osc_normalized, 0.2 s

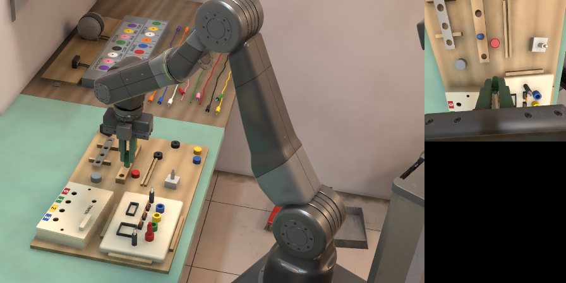R 564 18 116, 0 0 -100, -86 -50 0, 10. Base. Camera -423 990 1107, 50 -66 -56, -76 -64 8

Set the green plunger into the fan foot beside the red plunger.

[-0.273, 0.128, 0.004, 0.000, 0.000, 0.000, 0.99, 0.000, 0.000, 0.000]
